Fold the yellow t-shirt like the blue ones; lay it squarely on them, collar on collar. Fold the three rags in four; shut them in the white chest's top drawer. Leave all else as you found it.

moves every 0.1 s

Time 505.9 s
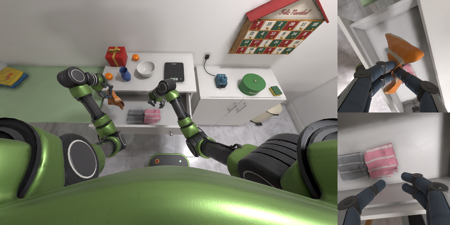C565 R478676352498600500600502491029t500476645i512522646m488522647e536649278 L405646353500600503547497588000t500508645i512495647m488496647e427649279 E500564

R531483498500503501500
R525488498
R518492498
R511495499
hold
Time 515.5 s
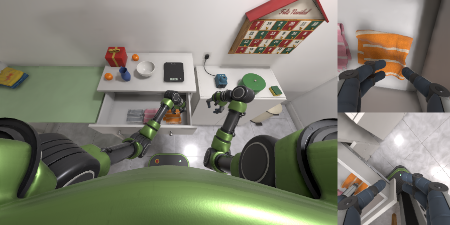C565 R570666340500600500576500435029t500476645i512522646m488522647e556655260 L514704353493600501600507501029t500523646i512478646m488478647e458649277 E500564

L478465498500499496500
L475466498500499496500
L473468498500499496500
L473470498499498496500
L473472498499497497500
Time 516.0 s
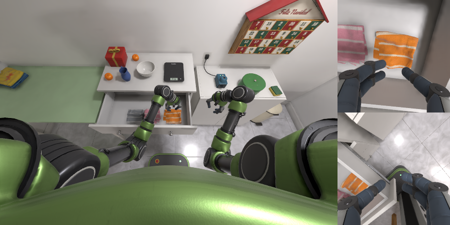C565 R570666340500600500576500435029t500476645i512522646m488522647e556655260 L504690352500600500600500503029t500523646i512478646m488478647e453651274 E500564

L473475498499497498500
L471476498500496499500
L470477498500496499500
L468478497500495499500
L467479497500495498500
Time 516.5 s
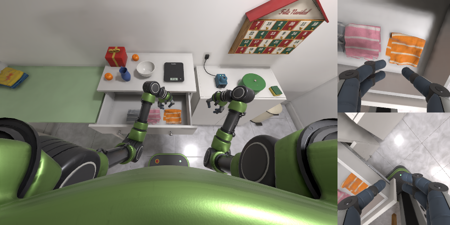C565 R570666340500600500576500435029t500476645i512522646m488522647e556655260 L490679351503600500600497510029t500523646i512478646m488478647e449652271 E500564

L465481497500496498500
L465482497499496499500
L466485497499496499500
L469487497500496499500
L475490497
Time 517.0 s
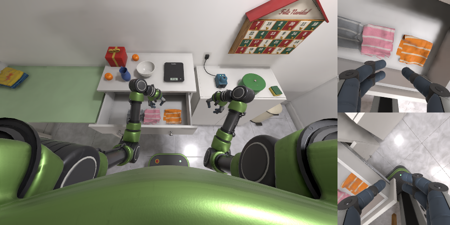C565 R570666340500600500576500435029t500476645i512522646m488522647e556655260 L476672350505600500599495516029t500523646i512478646m488478647e445653270 E500564

L482493497500498500500
L489496498
hold
hold
hold
L500500494502501500500t500496500i500504500m500505500
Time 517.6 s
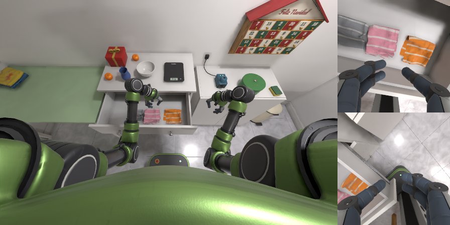C565 R570666340500600500576500435029t500476645i512522646m488522647e556655260 L472671350505600500598495517029t500523646i512478646m488478647e444653269 E500564

L500500489505501501500t500495500i500505500
L501500480509502502500t500495500m500505500
L501500473511502502500t500495500i500505500m500505500
L501501467514503502500t500499500i500501500m500501500
L500502463516504503500t500494498i500504499m500505499
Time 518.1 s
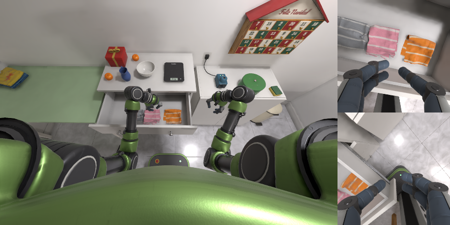C565 R570666340500600500576500435029t500476645i512522646m488522647e556655260 L473671342503599513599495514016t500517646i512484647m488484647e443655255 E500564

L500503460518504503500t500498500i500502500m500502500
L499503459518504503500t500494498i500504499m500505498
L496504459518504503500t500489496i500509497m500509497
L493506458518504503500t500501500i500500501m500499500
L490508458518505502500t500504502i500498501m500497501
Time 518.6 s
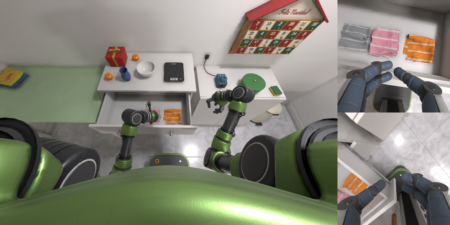C564 R570666340500600500576500435029t500476645i512522646m488522647e556655260 L472673325500592540600497506001t500508643i512490645m488491645e435651222 E500564

L488510458518504502500t500507503m500495502
L489511462518504502500
L492514465517503502500
L495520469515502501500
L498527472513501501500
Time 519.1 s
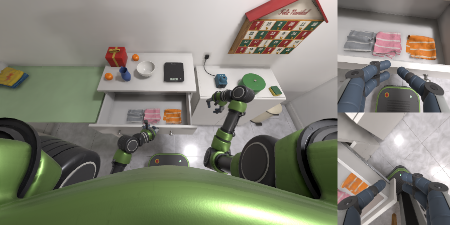C564 R570666340500600500576500435029t500476645i512522646m488522647e556655261 L468679309500578563600500500012t500515645i512486646m488486647e423634193 E500564

L498534478511500500500
L499538483510500500500
L499539490508500500500
L500538496505500500500
L500535501503500500500
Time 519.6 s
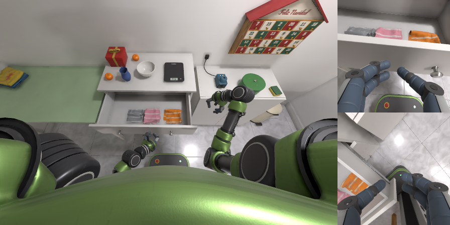C564 R570666340500600500576500435029t500476645i512522646m488522647e557655260 L468695303500569573600500500012t500515645i512486646m488486647e407628193 E500564

L500531503502500500500
L500525503
L500518504
hold
L500504501
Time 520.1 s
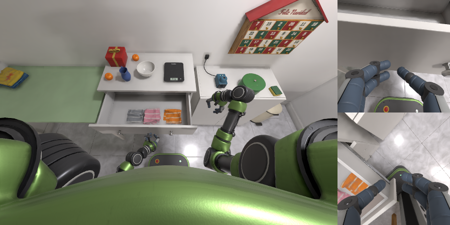C564 R570666340500600500576500435029t500476645i512522646m488522647e557655260 L467705304500567574600500500012t500515645i512486646m488486647e411632195 E500564

hold
hold
hold
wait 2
L501500500
hold
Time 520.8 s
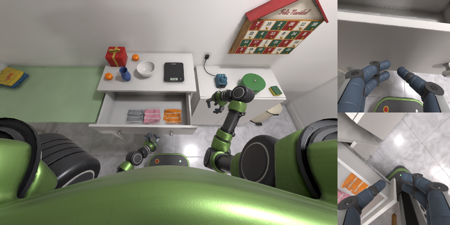C564 R570666340500600500576500435029t500476645i512522646m488522647e557655260 L468706305500567574600500500012t500515645i512486646m488486647e411632195 E500564

hold
hold
L500500502501500500500
L500500506
L500500509
L500499510
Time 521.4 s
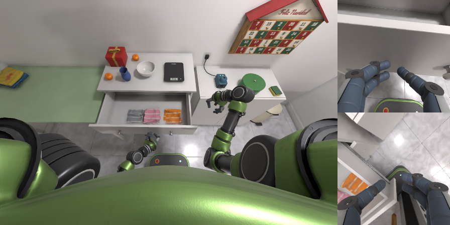C564 R570666340500600500576500435029t500476645i512522646m488522647e557655260 L468706306500567575600500500012t500515645i512486646m488486647e414633195 E500564

L500499509
L500499509
L500500508501500500500
L500500508
L500500511502500500500
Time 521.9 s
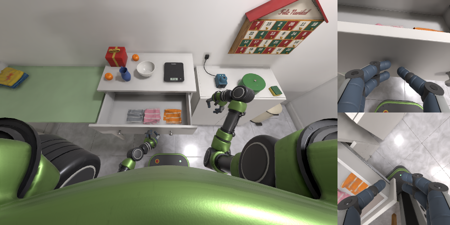C564 R570666340500600500576500435029t500476645i512522646m488522647e557655261 L467706310500566575600500500012t500515645i512487646m488486647e419635195 E500564

L501500515503500500500
R500500501 L501500519503500500500i500499502
L501500522503500500500
L501500524503501500500i500499502
L501500526504501500500i500498502
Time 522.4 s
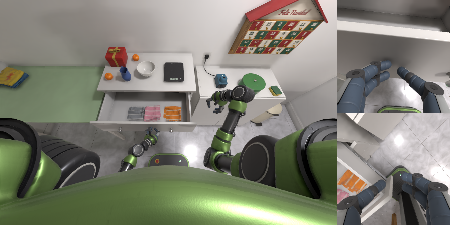C564 R570666341500600500576500435029t500476645i512522646m488522647e557655261 L468706317500563577600500500011t500515645i512487646m488486647e425638198 E500564

L501500528504500500500
L501500530504500500500i500498501
L501500531504500500500
L500501531504500500500
L500500531505500500500i500498501
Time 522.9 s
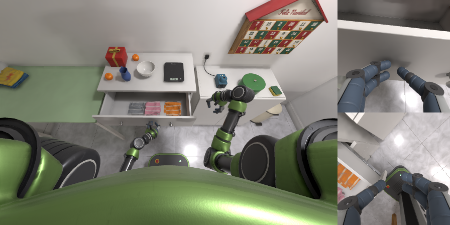C564 R570666341500600500576500435029t500476645i512522646m488522647e557655261 L468706329500559581600500500012t500515645i512487646m488486647e431644205 E500564

L500500530505500500500
L500500530504501500500i500497501
L500500530504501500500
L500500531504500500500i500497502
L501500531505500500500i500496502
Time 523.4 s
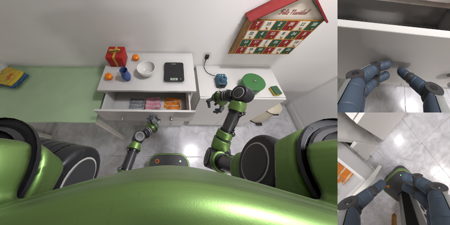C564 R570666341500600500576500435029t500476645i512522646m488522647e557655261 L468707342500553585600500500011t500515645i512487646m488486647e436648214 E500564

L501500531505500500500
L500500530504500500500
L500500530504500500500
L500500530504500500500i500496502
L500500530505500500500
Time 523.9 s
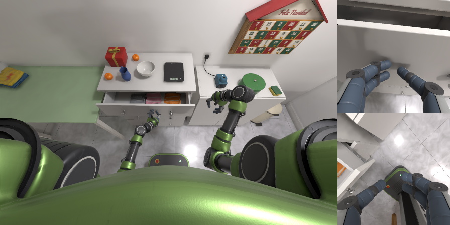C564 R570666341500600500576500435029t500476645i512522646m488522647e556655261 L468707353500548588600500500011t500515645i512487646m488486647e438652225 E500564

L500500530505500500500
L500499531504500500500i500495502
L500499530504500500500
L500499529504500500500
L499499527504500500500
